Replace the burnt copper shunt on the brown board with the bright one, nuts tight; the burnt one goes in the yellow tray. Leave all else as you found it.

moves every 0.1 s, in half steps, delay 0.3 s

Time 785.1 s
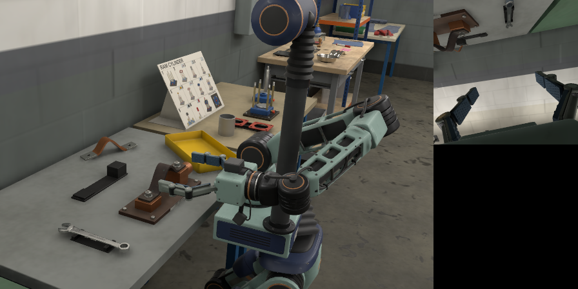C522 R485621498411507544457509410138e606591529

hold
B498502500
B494507500
B487513500
B481520500
B475526500
B472530499
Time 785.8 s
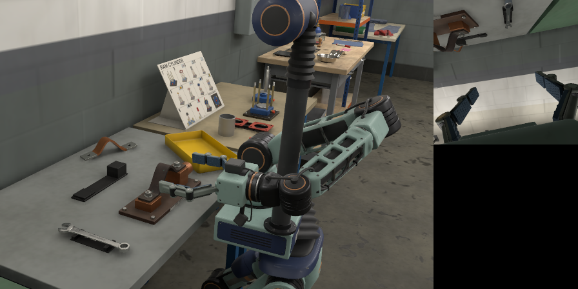C522 R486621495410507544457509410138e607591526

B469533499
B467534500
B467534500
B469533499
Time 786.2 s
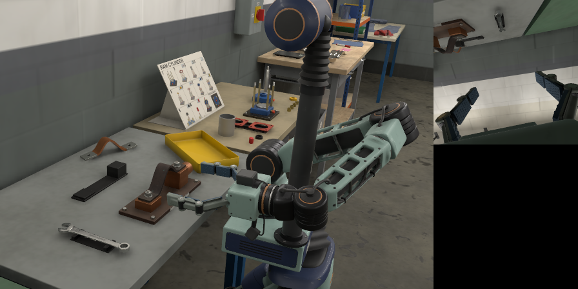C522 R492621481411507544456509410138e612591514

B472530499
B475526500
B480521500
B486515500
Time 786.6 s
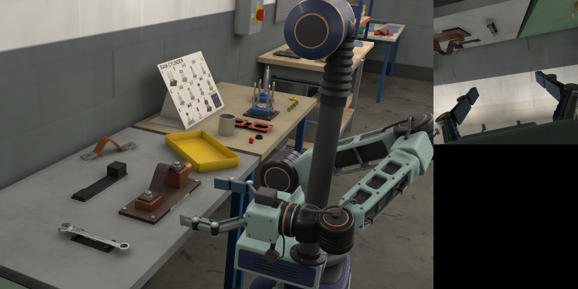C522 R500621463411507544456509411138e620591496

B492508500
hold
hold
hold
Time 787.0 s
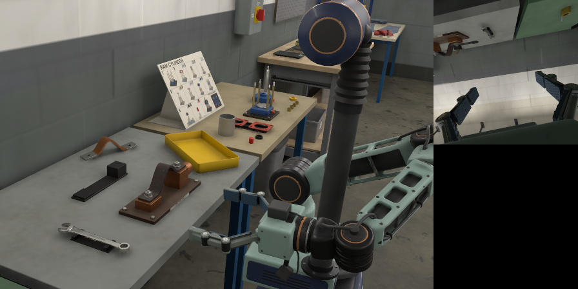C522 R504621452411506545456509411138e625591482

hold
hold
R500500500498500501500
R502496495492500501500
R504486483475498503500
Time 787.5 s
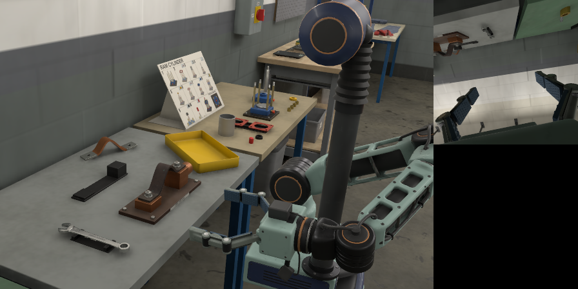C522 R504621452411507544456509411138e625591483

R506476472458498508500
R510464460440498511500
R515450447423496511500e506496515
R522430435406496514500e508496520
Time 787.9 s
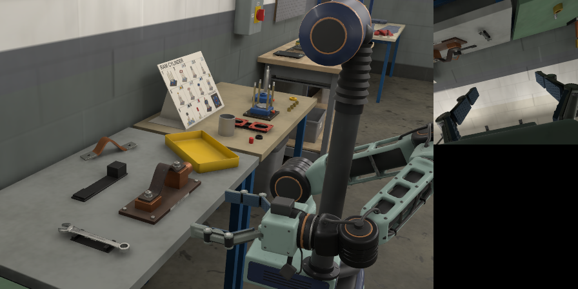C522 R505619450410510543457497410138e625591483

R529410426394496514500e509494522
R538386418382494512500e508492527
R550362420375494511500
R564336423367492508500
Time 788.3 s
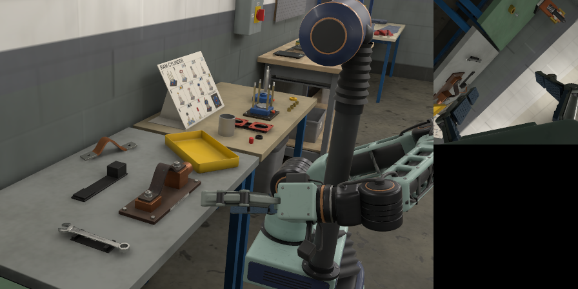C522 R510603435407526526463432436138e627589488

R580316436366488504500
R595300452367484501500e514494540
R609292472370480498500e515498537
R620290493377476493500e513496538
